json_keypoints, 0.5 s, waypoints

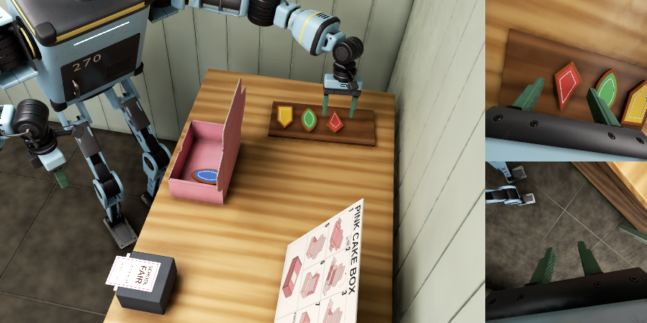R 405 -298 162, 0 0 -100, 100 0 0, 40. L 631 518 61, 18 -18 -97, -71 -71 0, 74. Base. Camera 1291 -403 1118, -50 40 -77, 63 78 -1
{"right": {"points": [404.9, -298.5, 281.8, 375.3, -298.2, 161.7, 435.4, -298.3, 161.9]}, "left": {"points": [609.9, 540.1, 177.6, 597.7, 484.8, 61.7, 664.3, 551.7, 61.3]}, "base": [0.0, 0.0, 0.000]}

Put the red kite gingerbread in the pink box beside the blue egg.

{"right": {"points": [404.8, -298.5, 281.8, 375.3, -298.2, 161.7, 435.3, -298.3, 161.9]}, "left": {"points": [620.3, 529.4, 140.8, 609.6, 475.4, 24.7, 673.8, 540.6, 24.6]}}
